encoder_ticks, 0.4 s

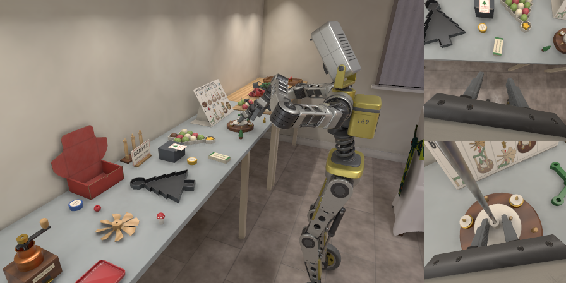R joints 77 35 -106 47 -119 30 51, 703 -380 58, 68 -17 -71, -23 -97 2, 29. L joints 109 61 -84 133 -94 86 63, 399 188 312, 49 -9 -87, -18 -98 0, 50. Torso joints 477. Base. Camera -16 1467 774, 42 -81 -41, -89 -46 -1
2930,2446,843,2579,694,2387,2631,29,3291,2742,1091,3559,974,3030,2760,50,477,0,0,2048

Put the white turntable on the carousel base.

2938,2460,840,2609,678,2398,2650,29,3291,2742,1091,3559,974,3030,2760,50,477,0,0,2048
